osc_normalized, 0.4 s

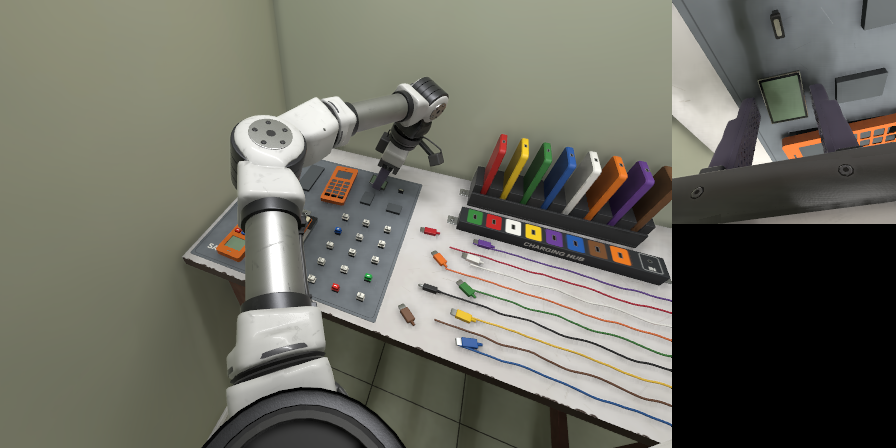R 809 -278 22, 18 24 -95, -80 60 0, 44. Base. Camera 247 -20 514, 66 -17 -74, -25 -97 0

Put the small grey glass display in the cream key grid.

[-0.002, -0.001, -0.019, 0.000, 0.001, -0.014, 0.46, 0.000, 0.000, 0.000]
